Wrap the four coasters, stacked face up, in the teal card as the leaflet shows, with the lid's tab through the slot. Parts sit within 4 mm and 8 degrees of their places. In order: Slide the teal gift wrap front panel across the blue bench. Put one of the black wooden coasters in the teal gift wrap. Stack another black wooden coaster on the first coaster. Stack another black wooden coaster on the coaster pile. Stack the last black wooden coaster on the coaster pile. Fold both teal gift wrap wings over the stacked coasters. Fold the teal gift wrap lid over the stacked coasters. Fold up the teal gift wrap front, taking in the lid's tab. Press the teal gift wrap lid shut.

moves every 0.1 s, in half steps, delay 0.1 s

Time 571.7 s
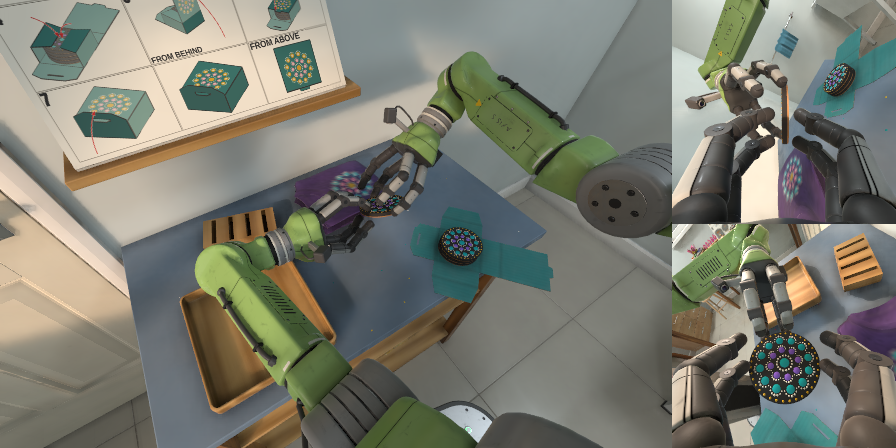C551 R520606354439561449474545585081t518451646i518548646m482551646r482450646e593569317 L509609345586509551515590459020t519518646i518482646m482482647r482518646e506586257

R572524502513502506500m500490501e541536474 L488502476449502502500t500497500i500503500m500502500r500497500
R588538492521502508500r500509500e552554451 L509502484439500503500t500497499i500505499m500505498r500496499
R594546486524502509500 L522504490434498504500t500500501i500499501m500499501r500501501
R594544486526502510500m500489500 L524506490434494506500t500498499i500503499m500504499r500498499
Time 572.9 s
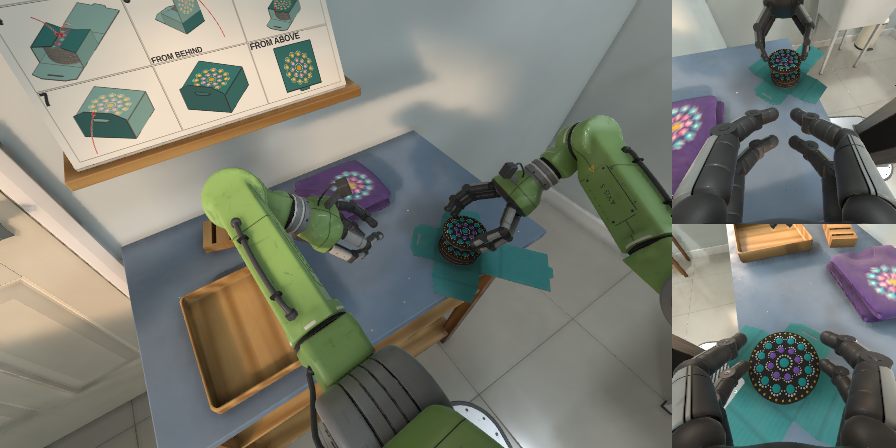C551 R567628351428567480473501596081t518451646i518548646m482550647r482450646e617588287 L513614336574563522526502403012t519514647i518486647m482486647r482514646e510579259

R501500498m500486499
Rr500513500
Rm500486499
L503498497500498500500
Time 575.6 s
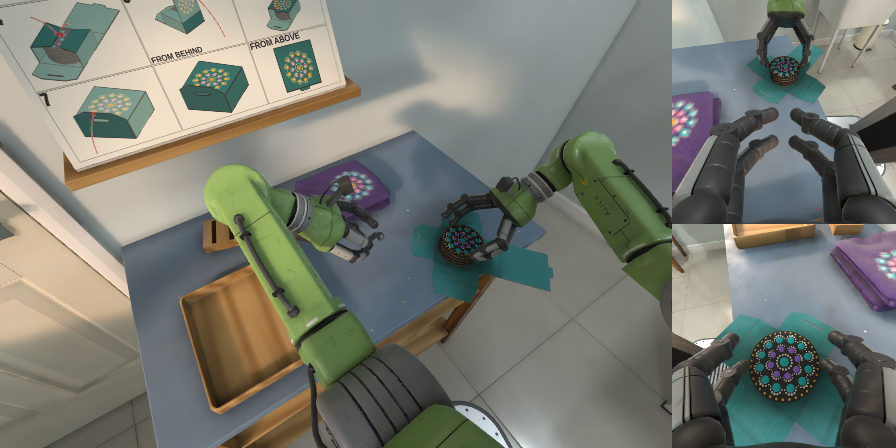C551 R568636351428567480473500596100t518442646i518558647m482551648r482449648e617589287 L513614336574564521527500404012t519514646i518486647m482486647r482514646e510579259

Rm500499500r500501500
Rm500501500r500499500
Rr500498500
Rm500502499r500497499
Rm500504499r500495499
Rm500506499r500494499
Rr500495499
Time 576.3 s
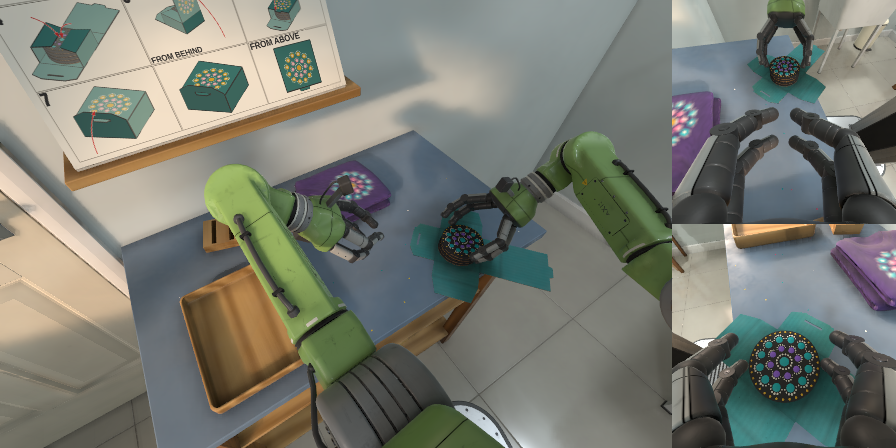C551 R568636351429567480473500596102t518441646i518559646m482554647r482446648e617589287 L513614336574564521527500404012t519514646i518486647m482486647r482514646e510579259

hold
hold
R502490499t500497500i500503500m500504500r500497500
R504478499r500497500
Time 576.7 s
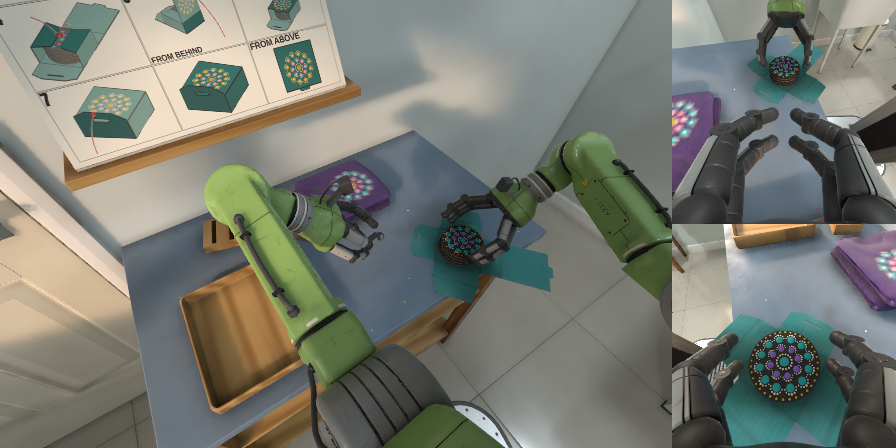C551 R568636351429567480473500596102t518441646i518559646m482558647r482441647e617589287 L513614336574564521527500404012t519514646i518486647m482486647r482514646e510579259

R510464509498504493500t500508500i500493500m500495500r500506500 L510502495503502505500
R515452527489510480500t500514500i500488500m500490500r500511500 L526508491506506514500
R517454542483514466500i500488500m500490500r500511500 L551518484513510527500
R518468551481518457500t500507500i500488500m500490500r500511500 L578528475517516540500
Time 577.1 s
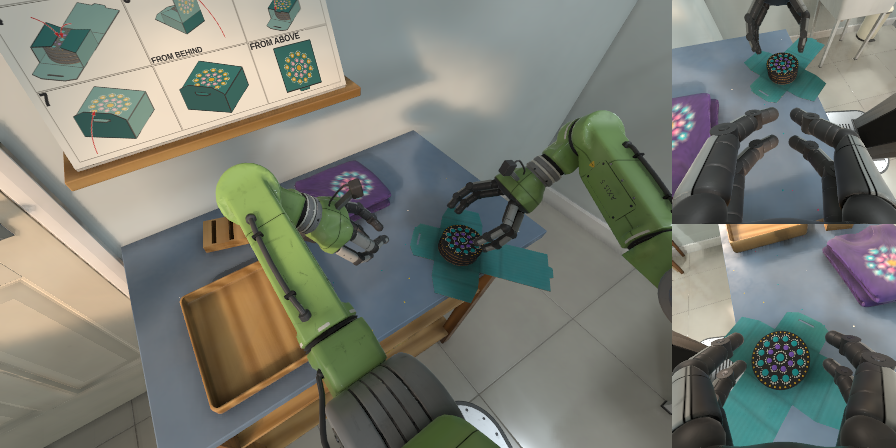C551 R570628355434573480478507597087t518450647i518552647m482554647r482447647e617588289 L517616335569569521524505403012t519514646i518486647m482486647r482514646e512580257

R517482555482522453500i500488500m500489500r500511500 L594534469519522549500
R517492557484526449500t500502500i500488500m500489500r500512500 L599536468520526554500
R517506557485528450500t500505500i500488500m500489500r500512500 L599536468518528553500
R515518556490528449500t500507500i500488500m500488500r500512500 L597538468513528554500
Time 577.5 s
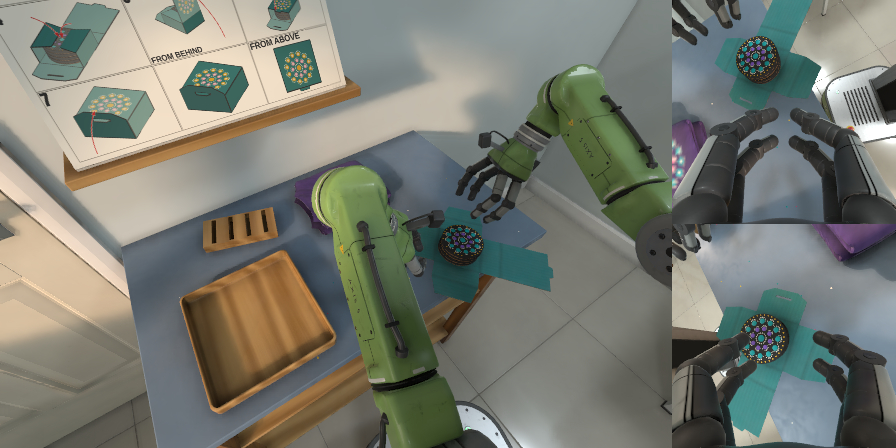C551 R575626367459589478501524597069t518454647i518539647m482542647r482460647e613580303 L536624329544587522502523403012t519514646i518486647m482486647r482514646e523585243

R514530552493528452500t500508500i500488500m500488500r500512500 L594538471510528553500
R513538550496526455500t500511500i500488500m500488500r500512500 L589542472506528550500
R512540539500520465500t500512500i500488500m500487500r500513500 L571540477503524538500
R506538523502512478500t500512500i500488500m500487500r500513500e487490517 L544540484502514521500e504514507
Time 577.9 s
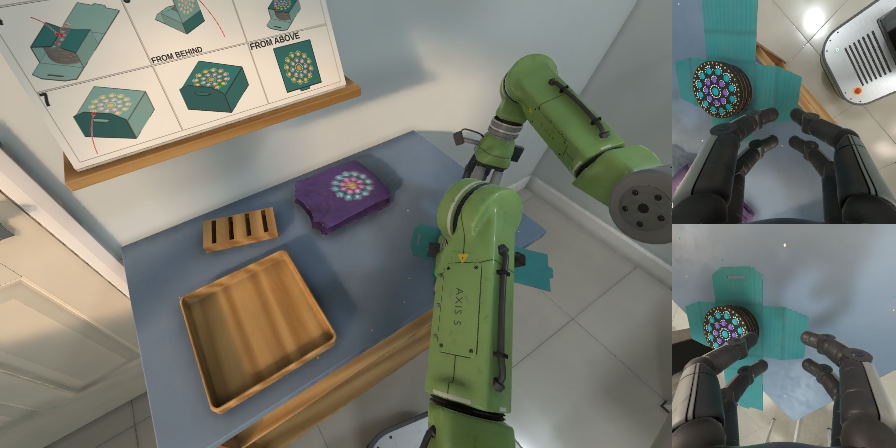C551 R579633379486596477527526593043t518466647i518525647m482528647r482474647e607573317 L554633323513597521473524407012t519514646i518486647m482486647r482514646e525587237

R502534507503506488500t500512500i500495500m500488500r500506500 L521532492502506509500
R500524500t500512500i500495500m500493500r500506500 L506522493499502502500
R501510498t500504500i500498499m500497499r500503499 L501512496
R501506496t500503498i500490497m500491497r500510497 L499506498
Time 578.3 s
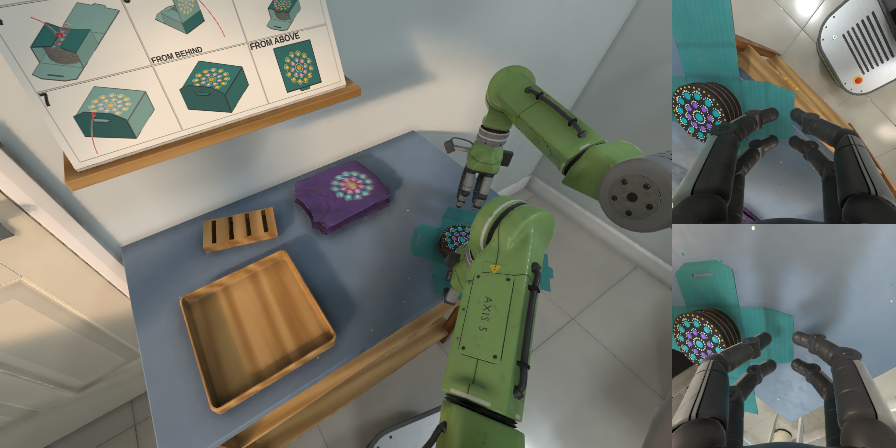C551 R579639381493597478533523592020t518481647i518516647m482516647r482483647e604572320 L558639322507597521467522408012t519514646i518486647m482486647r482514646e525589238

Rt500502500i500498500m500499500r500502500
Rt500502500i500499500m500498500r500502500
Rt500506499i500496498m500494497r500505498
Rt500501500i500502500m500502500r500498500
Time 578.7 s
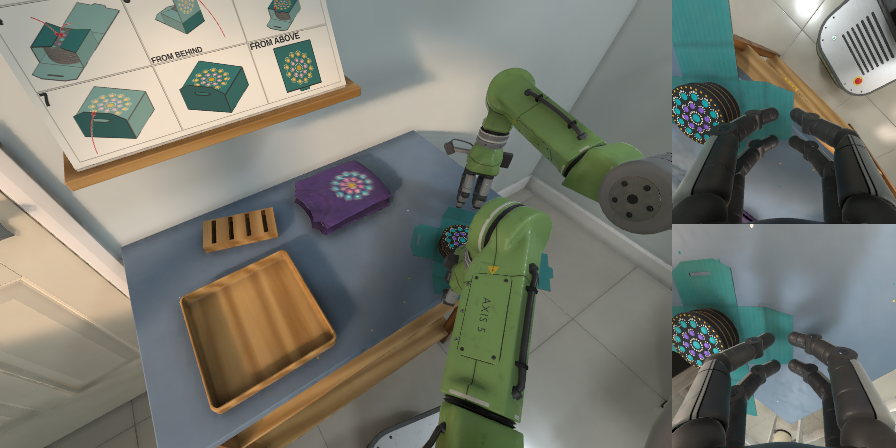C551 R579640381493597479533522592014t518483646i518512646m482512646r482488646e604572320 L558640322507597521467522408012t519514646i518486647m482486647r482514646e525589238

Rt500501500i500499500m500499500r500501500
Rt500503499i500494499m500496499r500505499
Rt500508497i500487495m500488495r500513495 L499500498
Rt500499501i500502501m500502501r500498501
Rt500498502i500508503m500507502r500493502
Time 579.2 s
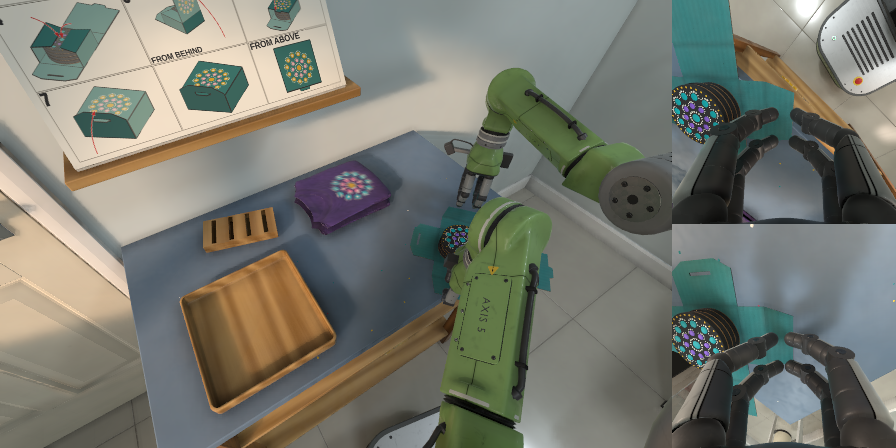C551 R579640381493597479533522592002t518488645i518506644m482507644r482493644e604572320 L558640322507597521467522408012t519514646i518486647m482486647r482514646e525589238

hold
hold
Rt500496501i500505501m500505501r500494501
Rt500496500i500504500
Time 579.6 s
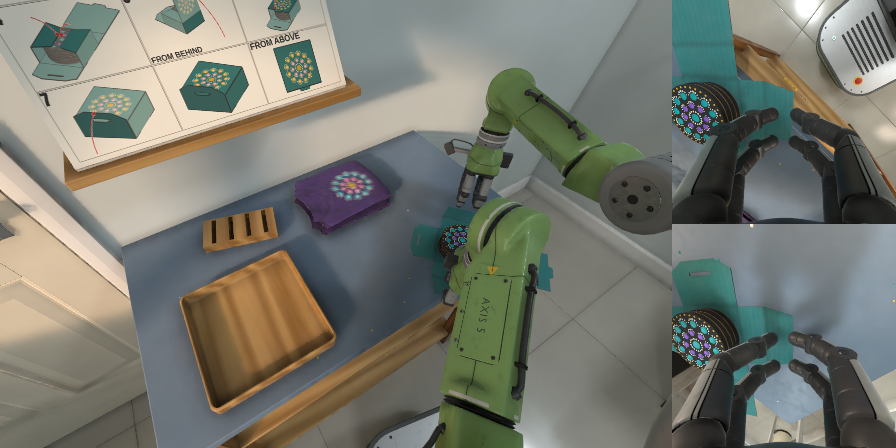C551 R579640381493597479533522592011t518486647i518513646m482513646r482487646e604572320 L558640322507597521467522408012t519514646i518486647m482486647r482514646e525589238

Rt500497500
Rm500502500
Rt500503499i500497499m500497499r500503499
Rt500507498i500491497m500491497r500509497
Rt500501500i500499500m500499500r500502500
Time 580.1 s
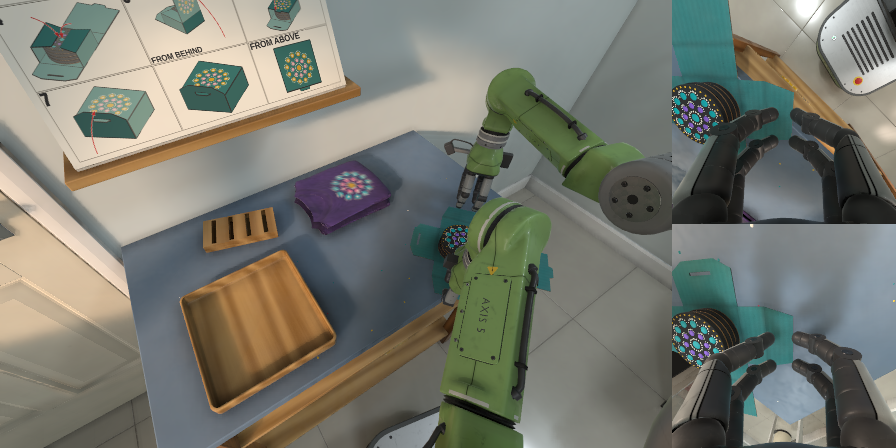C551 R579640381493597479533522592018t518483647i518516646m482517647r482483647e604572320 L558640322507597521467522408012t519514646i518486647m482486647r482514646e525589238

Rt500504499i500495498m500495498r500506498
Rt500499501i500502501m500502501r500498501
Rt500503499i500497499m500496499r500504499
Rt500498501i500503502m500503502r500497502
Rm500502501r500498501
Rt500498501
Rt500498500i500503500m500503500r500497500
Ri500502500
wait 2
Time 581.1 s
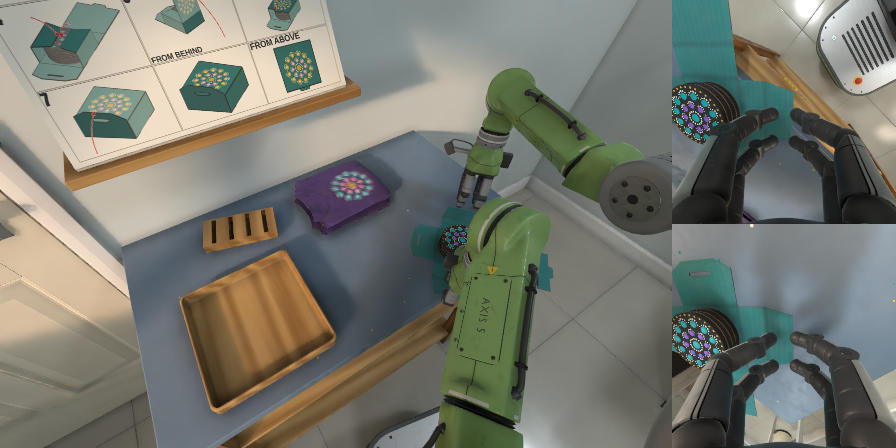C551 R579640381493597479533522592015t518485646i518515646m482515646r482485646e604572320 L558640322507597521467522408012t519514646i518486647m482486647r482514646e525589238

hold
R499510498 L500512500
R499522496 L502524501
R499524496 L500524500
R499518498 L500518500
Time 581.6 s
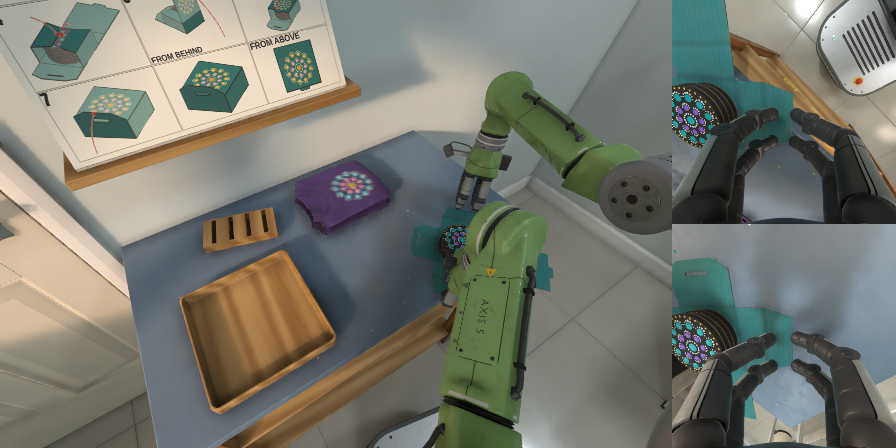C551 R579642381493597479533523592015t518485646i518515646m482516646r482485646e604573320 L558643322507598521467522408012t519514646i518486647m482486647r482514646e525589238

R499510498 L500510500
R499506496 L500506500
R498502493 L502502501
R498500491 L503502503
